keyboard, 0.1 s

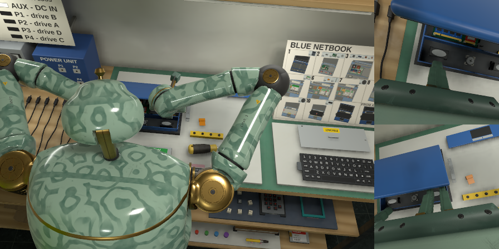R -30 869 725, 5 81 58, 100 0 -7, 14. L -218 952 714, 4 91 41, 100 -1 -8, 0. Base. Camera 1842, 3 80 60, 100 -3 0

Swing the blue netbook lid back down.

R> x14
